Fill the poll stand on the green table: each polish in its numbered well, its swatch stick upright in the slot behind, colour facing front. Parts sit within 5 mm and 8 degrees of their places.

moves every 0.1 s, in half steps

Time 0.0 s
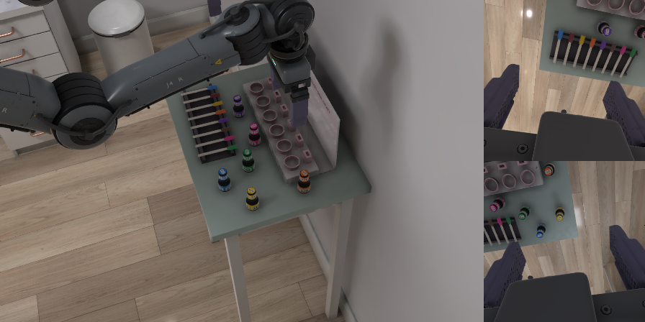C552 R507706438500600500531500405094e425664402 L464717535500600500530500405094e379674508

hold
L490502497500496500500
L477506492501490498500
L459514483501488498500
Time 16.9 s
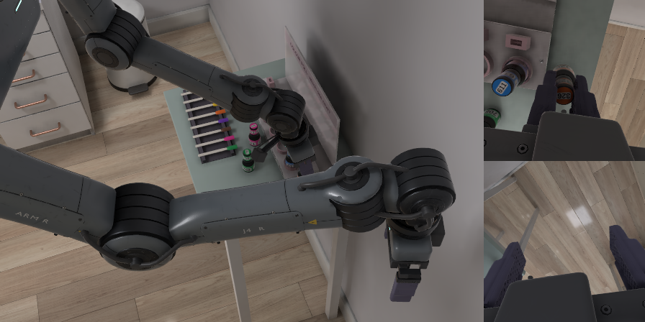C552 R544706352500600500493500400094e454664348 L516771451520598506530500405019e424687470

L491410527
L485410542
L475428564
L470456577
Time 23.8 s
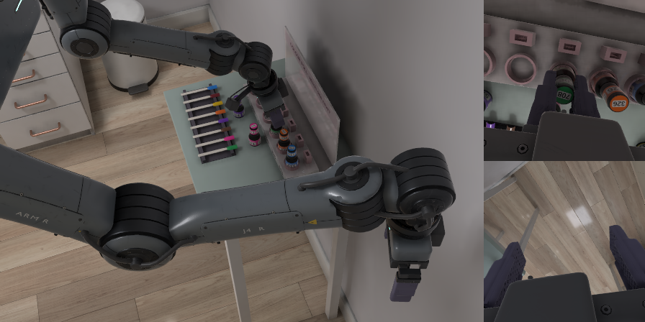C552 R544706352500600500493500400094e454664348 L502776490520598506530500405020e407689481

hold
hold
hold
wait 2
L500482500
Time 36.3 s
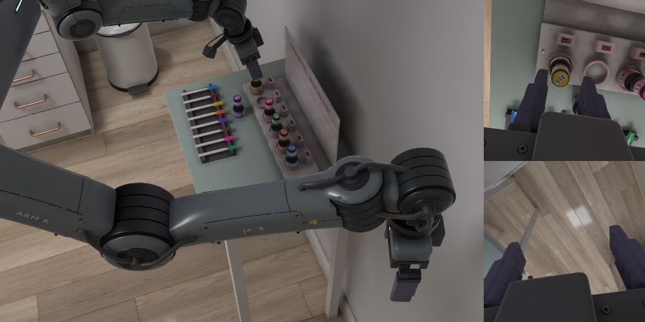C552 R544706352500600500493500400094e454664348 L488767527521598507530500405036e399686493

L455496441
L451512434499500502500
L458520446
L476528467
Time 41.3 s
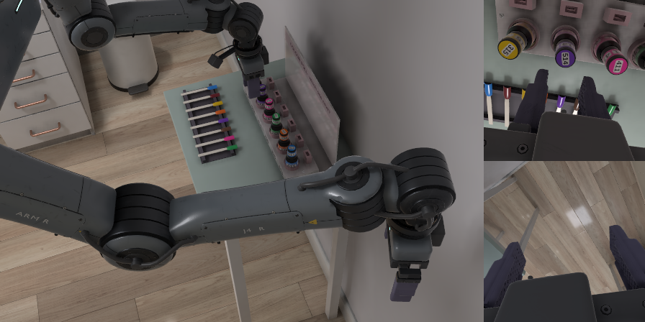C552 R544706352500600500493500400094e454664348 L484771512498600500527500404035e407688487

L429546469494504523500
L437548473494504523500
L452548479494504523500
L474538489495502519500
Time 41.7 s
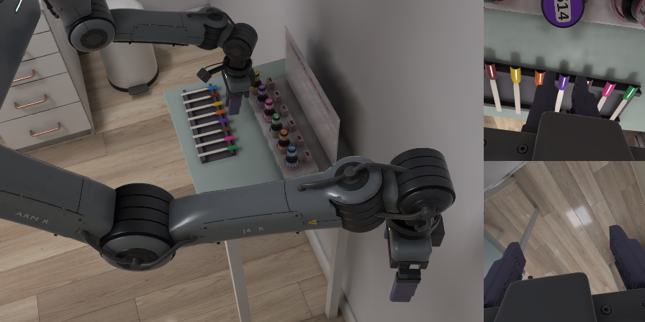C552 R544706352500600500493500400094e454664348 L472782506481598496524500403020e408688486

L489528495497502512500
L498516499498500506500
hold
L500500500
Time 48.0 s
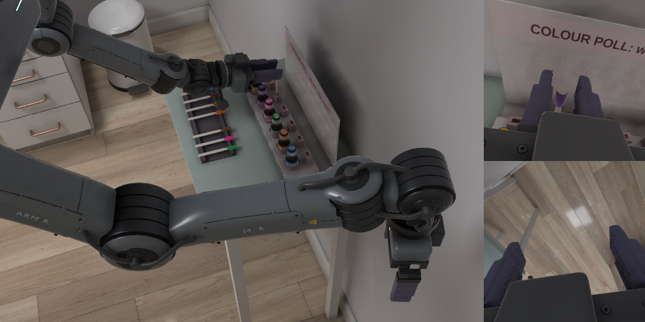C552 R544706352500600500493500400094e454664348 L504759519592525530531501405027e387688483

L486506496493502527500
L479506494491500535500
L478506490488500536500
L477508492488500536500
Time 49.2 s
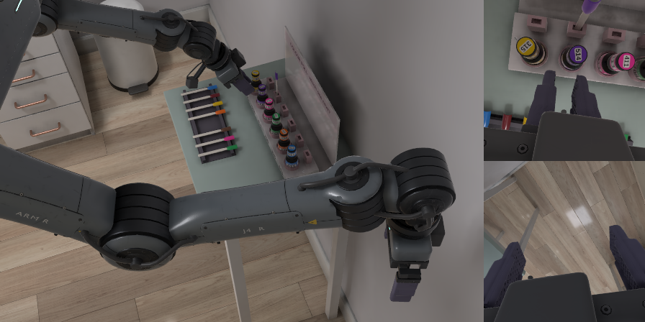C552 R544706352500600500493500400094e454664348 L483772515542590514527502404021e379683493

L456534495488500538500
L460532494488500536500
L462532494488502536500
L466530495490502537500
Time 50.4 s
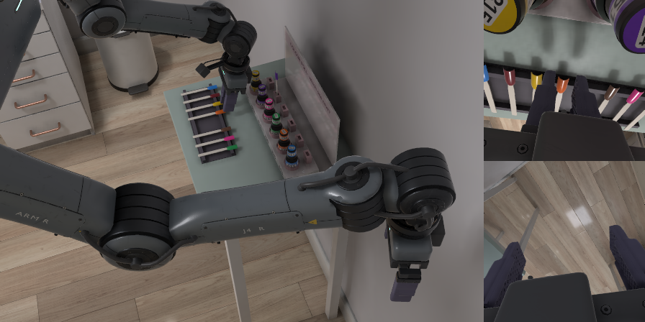C552 R544706352500600500493500400094e454664348 L469785514477597494525500403021e412686493

hold
hold
L502512501
L502522501502500501500
L500524500
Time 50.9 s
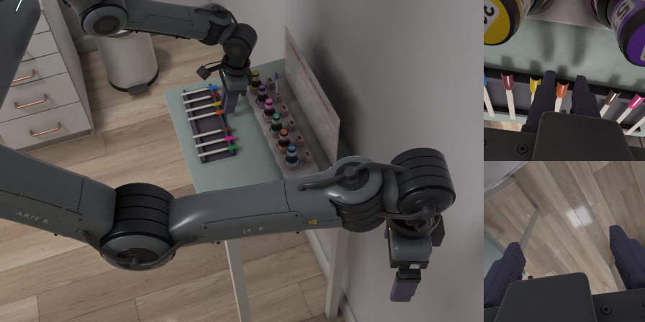C552 R544706352500600500493500400094e454664348 L469787514477597494525500403021e414685494

L500520500
L500514500
hold
hold
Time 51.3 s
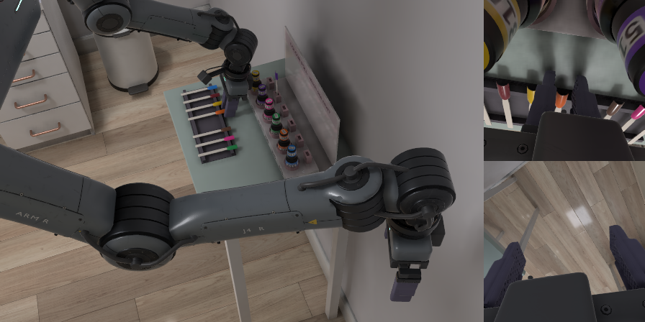C552 R544706352500600500493500400094e454664348 L469790514477597495525501403021e416685494

L498500499500500500489
hold
L500500500
hold
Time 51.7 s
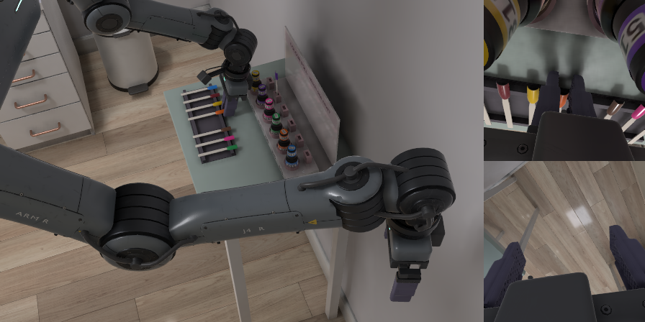C552 R544706352500600500493500400094e454664348 L469790514477597495525501403012e415685494

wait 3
L500500500500500500497
hold
hold
L504478499504500486500
L511452497507500473500
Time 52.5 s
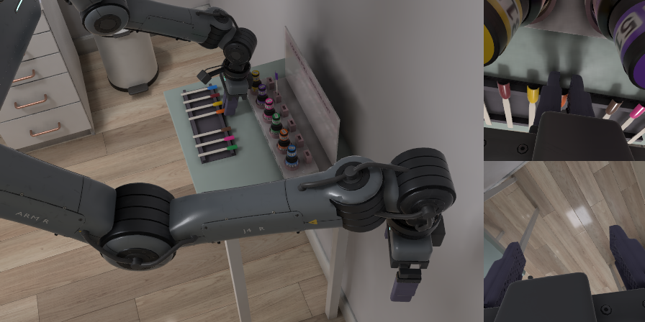C552 R544706352500600500493500400094e454664348 L470788514481598496525501403012e412685494

L521444489511498468500
L544440482512498464500
L558436474510500463500
L566436470510500463500
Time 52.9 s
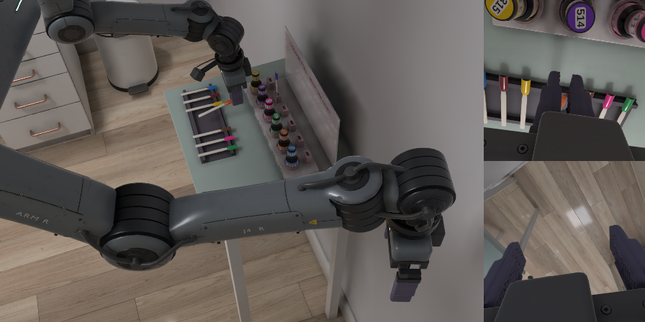C552 R544706352500600500493500400094e454664348 L478775510507600503526502403012e395687491

L568438468510500461500
L566438468512498462500
L562440467512498464500
L563444465510500463500
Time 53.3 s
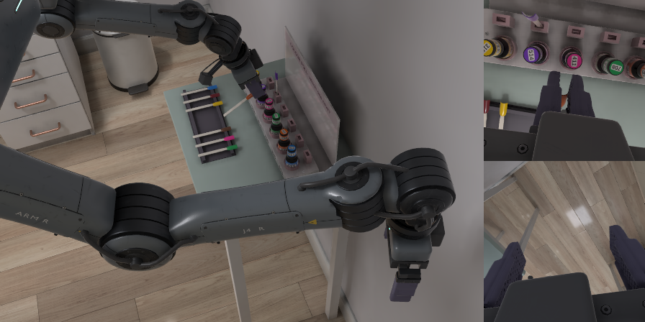C552 R544706352500600500493500400094e454664348 L492761502534593512528502404012e387685494

L560446466510500463500
L559448466512500464500
L557454463512500462500
L555458463510498461500
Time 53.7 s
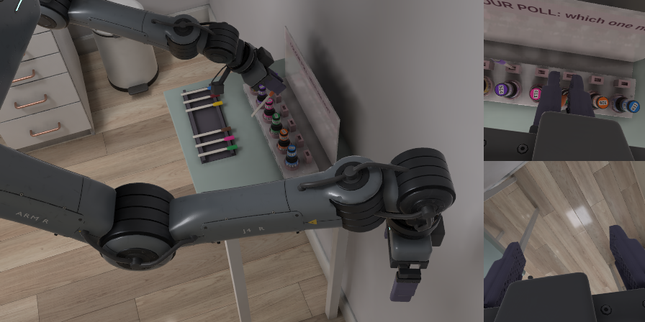C552 R544706352500600500493500400094e454664348 L506750494559579519528502404012e387683499

L553464464510498463500
L555470465512498464500
L551486464512498462500
L542504465512498464500
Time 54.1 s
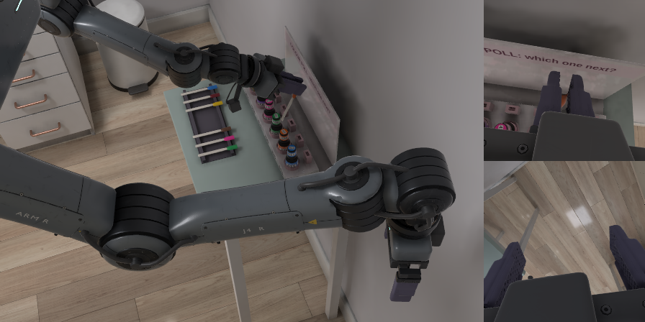C552 R544706352500600500493500400094e454664348 L517744486578558525530501405012e392686494

L522522471512500464500
L502536478510500463500
L481536485509498465500
L476526490510498470500
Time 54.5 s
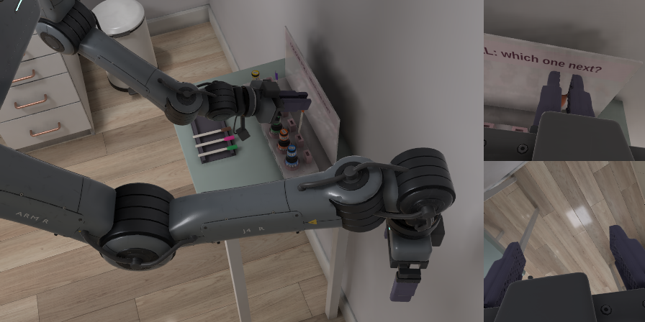C552 R544706352500600500493500400094e454664348 L518750481590532529531501405012e396688483

L483514494507500481500
hold
hold
hold
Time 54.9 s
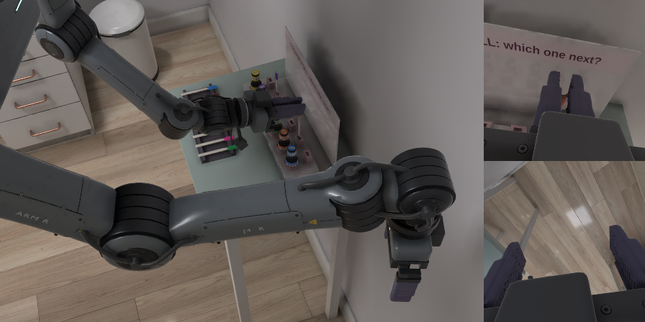C552 R544706352500600500493500400094e454664348 L516752480592524530531501405012e397689480

L500506500
L499512502
L502522501
L502528501
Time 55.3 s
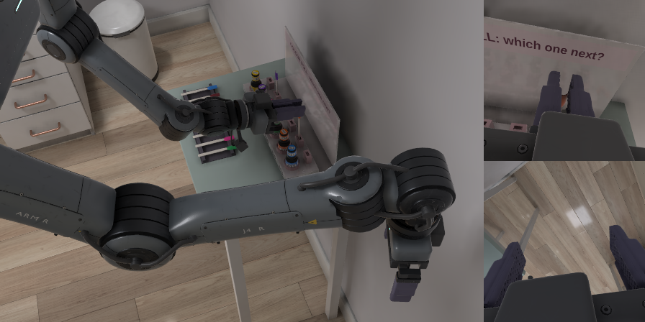C552 R544706352500600500493500400094e454664348 L516755481592524530531501405012e398689479

L501524498498500499500
L498520499498500499515
L500510500500500500500
L502504501
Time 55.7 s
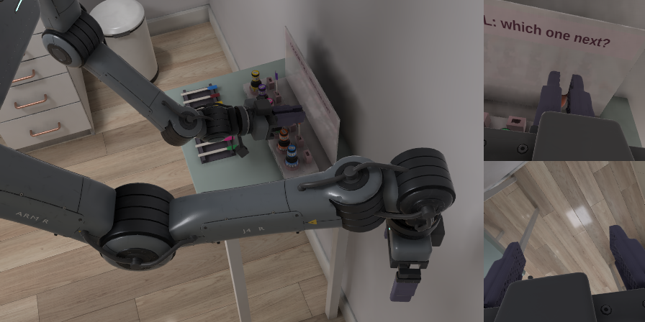C552 R544706352500600500493500400094e454664348 L516759480592524530531500405012e401690476

hold
hold
hold
hold
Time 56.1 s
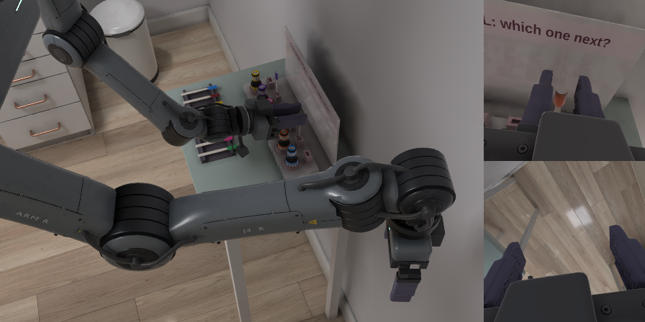C552 R544706352500600500493500400094e454664348 L517759481592524530531501405027e401690476

hold
hold
hold
hold
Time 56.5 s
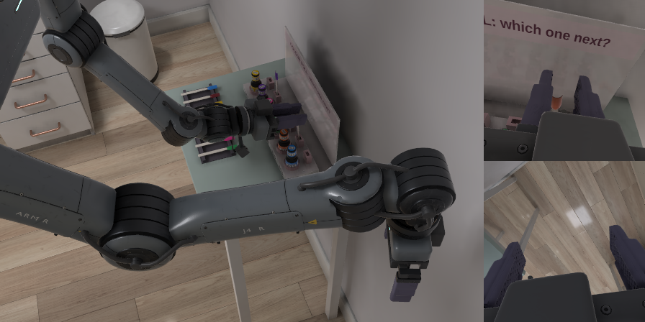C552 R544706352500600500493500400094e454664348 L517759481592524530531501405027e401690476

hold
L494502498496500514500
L486506496491500527500
L479506494489502534500
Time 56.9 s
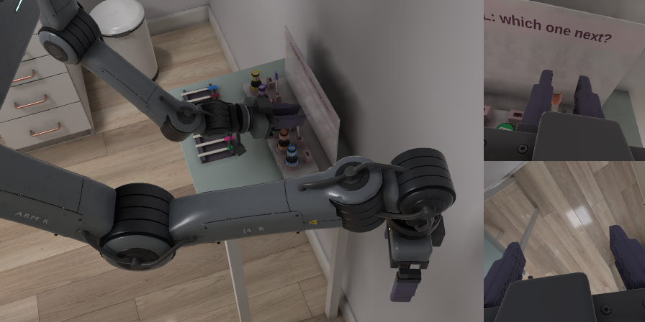C552 R544706352500600500493500400094e454664348 L515760480589534529531501405027e398689479

L475506492490502537500
L471506492490502537500
L467510491488502536494e480492530
L461518498488500536500
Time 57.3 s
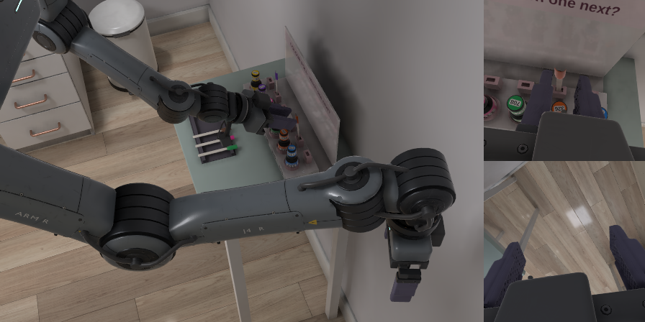C552 R544706352500600500493500400094e454664348 L509761478577560524529501404027e391687486

L458524502488500536500
L456530503488502536500
L455532507490502537500
L454534509490500537500
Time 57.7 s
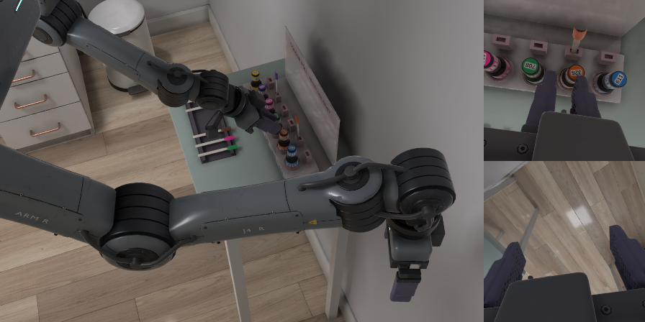C552 R544706352500600500493500400094e454664348 L499768479557580518528502404021e388686489

L456534509488500536500
L455534507488502536500
L455534507488502536500
L459534508488500538500
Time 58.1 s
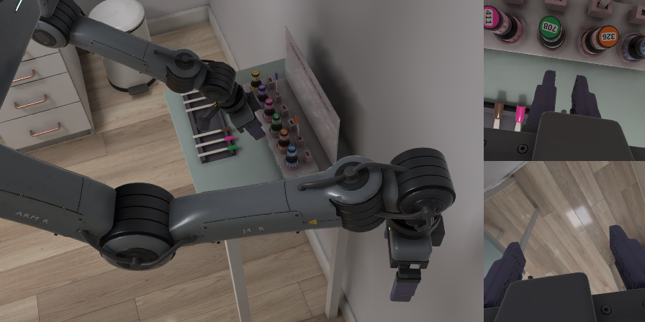C552 R544706352500600500493500400094e454664348 L489775481533594511527501404021e389687487

L463532509488500538500
L466528505488502536500
L466524504490502537500
L472520503490500537500
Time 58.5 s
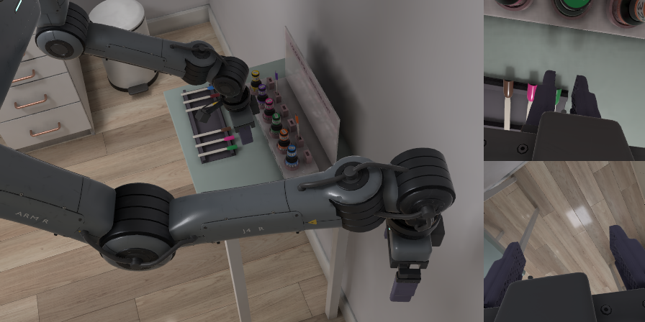C552 R544706352500600500493500400094e454664348 L481782483505600503526501403021e396689480

L479516501488500536500
L486512498489502534500
L490510497492502529500
L496506499495500517500
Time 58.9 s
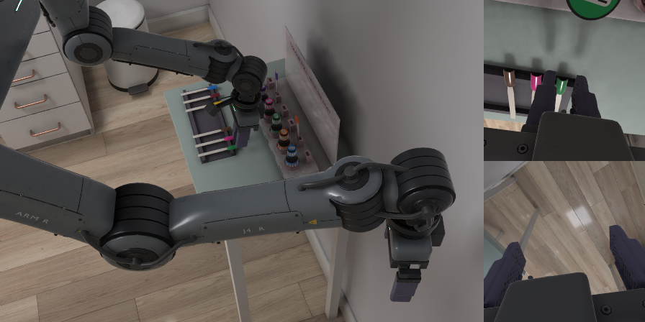C552 R544706352500600500493500400094e454664348 L477785482480598495525500403021e410689476

L498502501498500508500
hold
hold
hold
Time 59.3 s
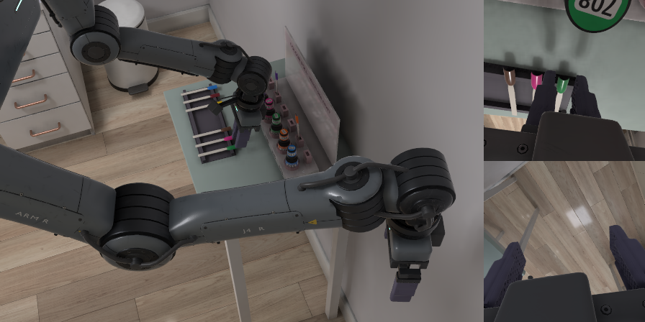C552 R544706352500600500493500400094e454664348 L477785483477597494525500403021e412689476

L500510500
L500520500
L502524501
L502522501
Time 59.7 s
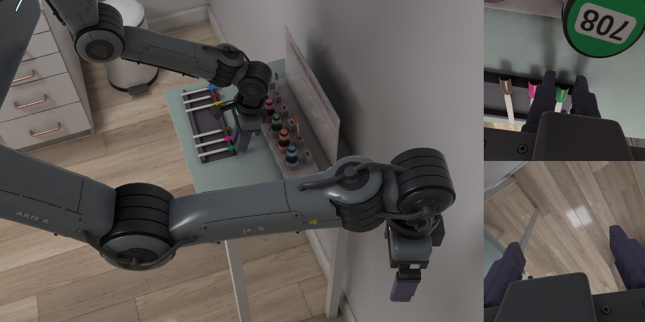C552 R544706352500600500493500400094e454664348 L477789483477597494525500403021e414688477

L500512500
L498506499
hold
L500500500
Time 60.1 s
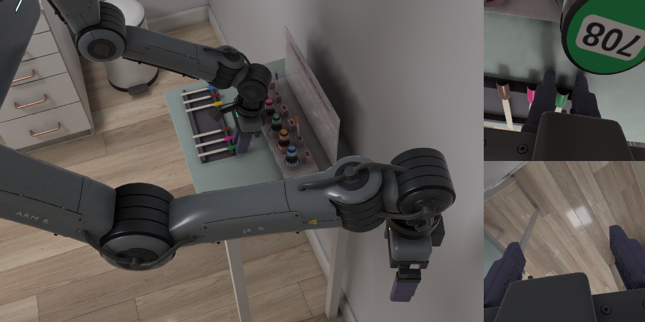C552 R544706352500600500493500400094e454664348 L477790483477597494525500403021e415688478

L502498501500500500489
L500500500
hold
hold
hold
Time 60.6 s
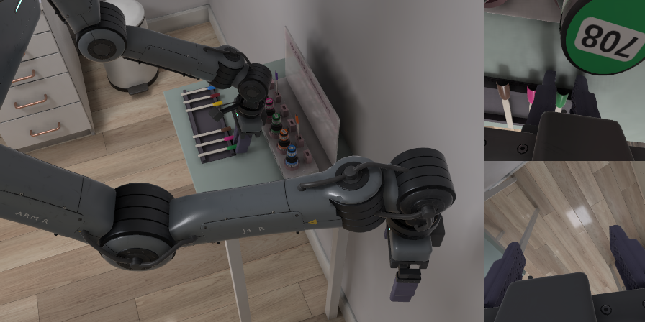C552 R544706352500600500493500400094e454664348 L477790483477597494525500403014e415688478

hold
hold
hold
L502476501504500486497
L503452503509500473500
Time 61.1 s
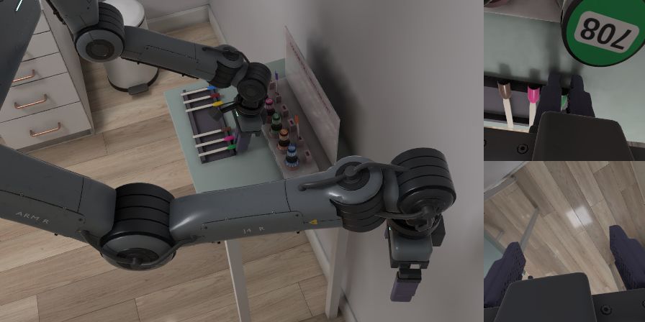C552 R544706352500600500493500400094e454664348 L478788483481598495525500403012e412689477

L509440504511498468500
L527434507510498463500
L544430514510500461500
L552432516512500464500
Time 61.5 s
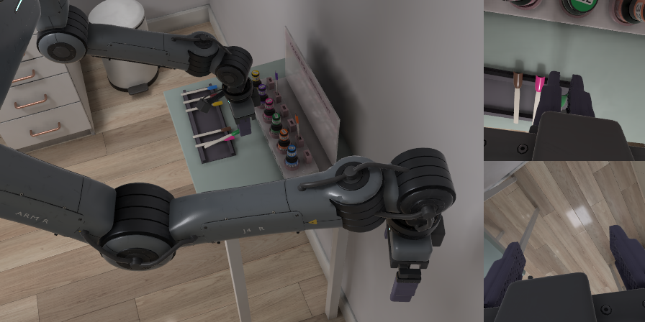C552 R544706352500600500493500400094e454664348 L482774484507600503526501403012e394689480

L558432517512500464500
L558436517510500463500
L556440517510500463500
L554442514512500462500
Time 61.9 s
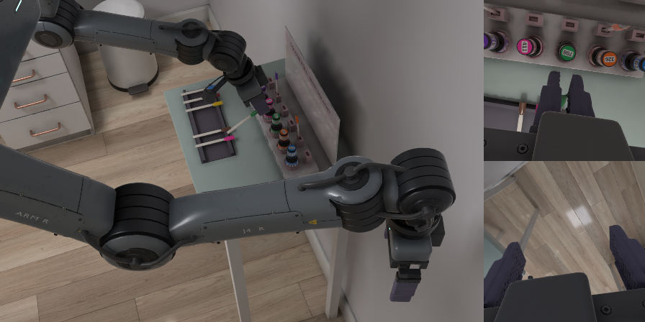C552 R544706352500600500493500400094e454664348 L495760488534593511527502404012e389686489

L552446516512498462500
L549450517510498463500
L550454515510500463500
L550460515512500464500
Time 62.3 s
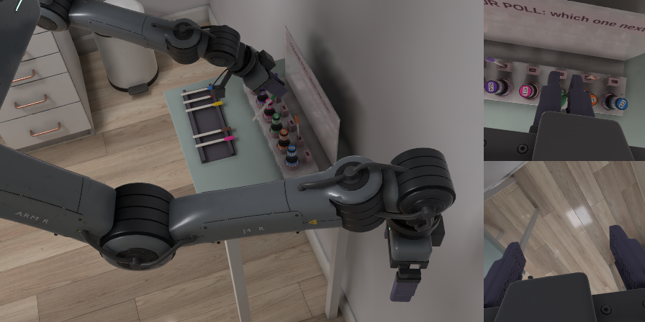C552 R544706352500600500493500400094e454664348 L506748491559579518528502404012e388683498

L548468515512498464500
L546478514512498462500
L537498510512500462500
L523514506510500463500
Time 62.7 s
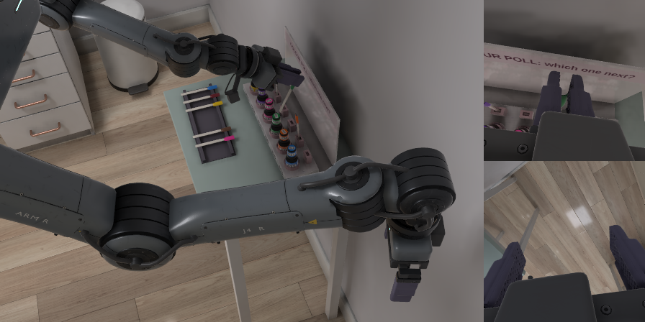C552 R544706352500600500493500400094e454664348 L516744494578557525529502404012e390684498

L504528501510500463500
L486536496512498464500
L475532492511498466500
L476522490510500470500
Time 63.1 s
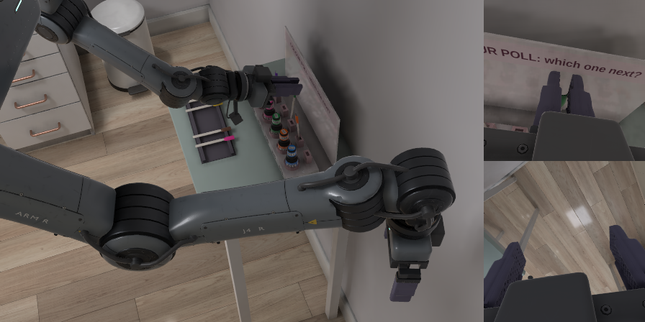C552 R544706352500600500493500400094e454664348 L514751494590532529530501405012e391687490

L485510496505500481500
hold
hold
L500500500
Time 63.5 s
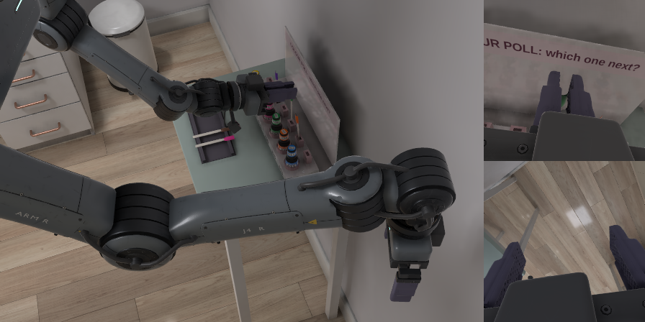C552 R544706352500600500493500400094e454664348 L512752493592524530530501405012e392687487

hold
L500506500
L500512500
L500522500
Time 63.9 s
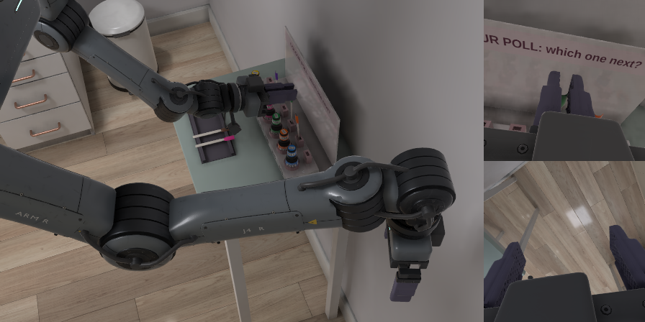C552 R544706352500600500493500400094e454664348 L512754493592524530530501405012e392688486

L500528500
L500524500
L500518500500500500515
L500512500
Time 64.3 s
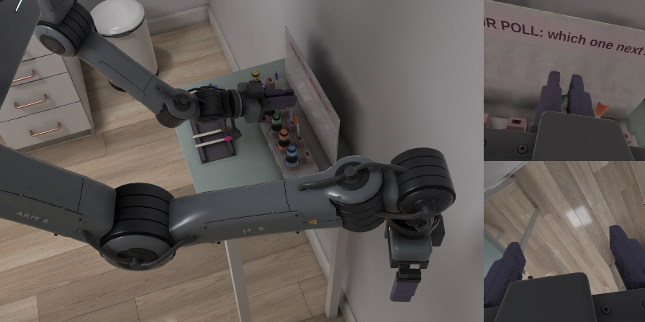C552 R544706352500600500493500400094e454664348 L512759493592524530530501405012e395688483

hold
hold
hold
hold
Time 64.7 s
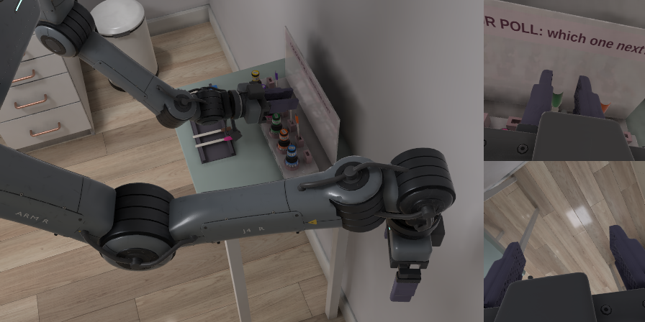C552 R544706352500600500493500400094e454664348 L512759493592524530530501405027e396688483

hold
hold
L494504498496500514500e488494524
L486506496493500527500
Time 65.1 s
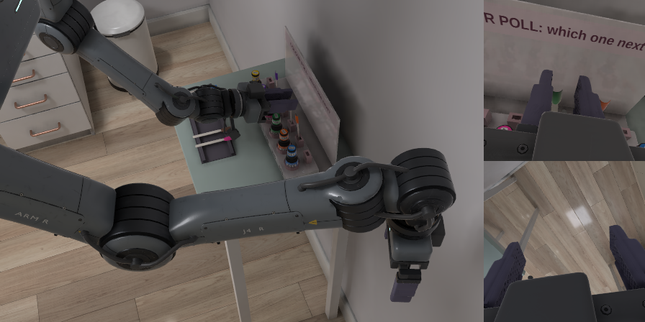C552 R544706352500600500493500400094e454664348 L512759493591531529530501405027e395688485

L481506495491502535500
L475506492488502536500
L473508493488500536500
L472512495488500536494
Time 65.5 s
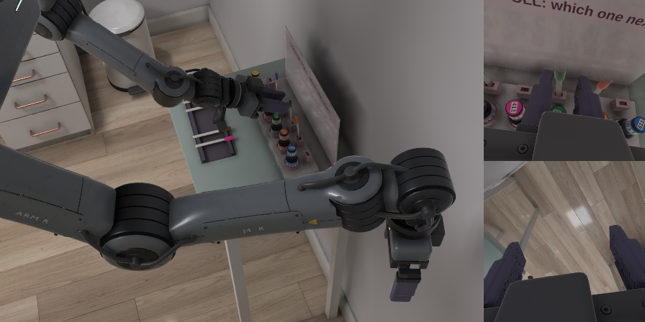C552 R544706352500600500493500400094e454664348 L506761491579557525529502404027e388685493

L470518496488502536500
L465522499490502537500
L461526500490500537500
L459528500488500536500
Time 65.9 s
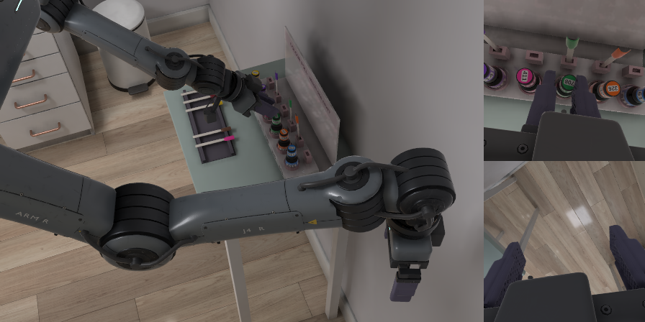C552 R544706352500600500493500400094e454664348 L498766491560578519528502404021e386684497

L455532499488502536500
L452532500488502536500
L451534500488500538500
L451534500488500538500
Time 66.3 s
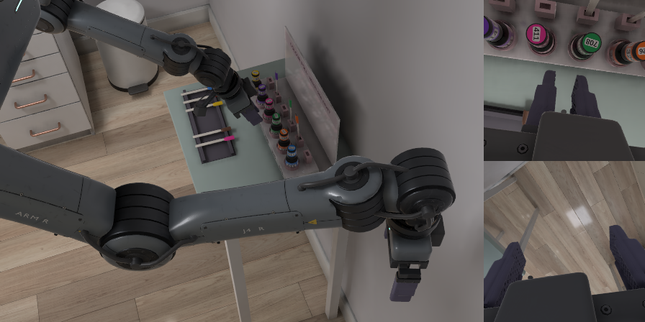C552 R544706352500600500493500400094e454664348 L487774491536593512527502404021e386684496

L455532499488502536500
L459530498488502536500
L467528500490500537500
L471528499490500537500
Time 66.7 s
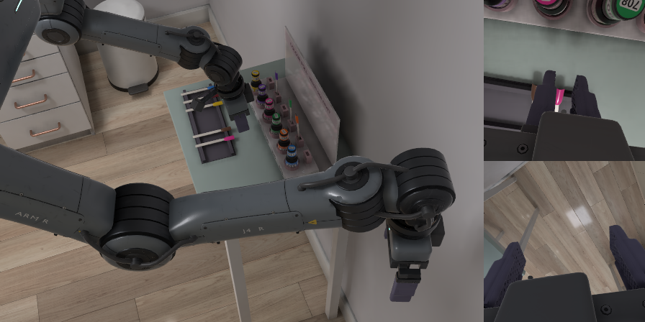C552 R544706352500600500493500400094e454664348 L479780491509600504526502403021e392687490

L478526498488500536500
L485522496488502536500
L488514497491502535500
L492508498492500531500
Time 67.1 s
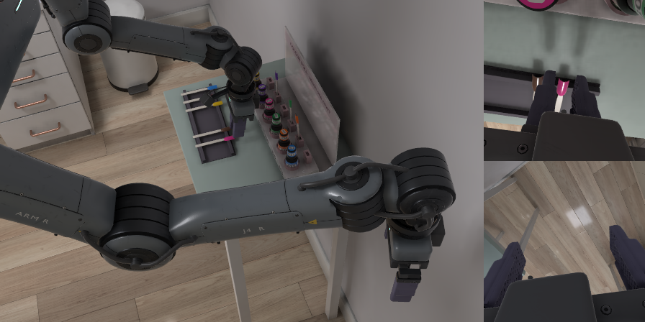C552 R544706352500600500493500400094e454664348 L475785491482598496525501403021e407688484

L496504499495500519500
L499502498
L498502499499500502500
hold
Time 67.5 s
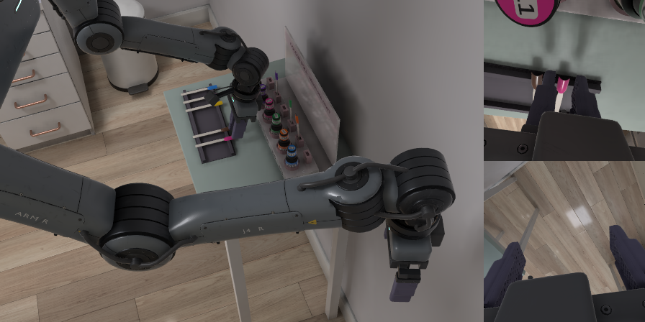C552 R544706352500600500493500400094e454664348 L475785490476597494525500403021e413688483

hold
hold
L500510500
L502520501
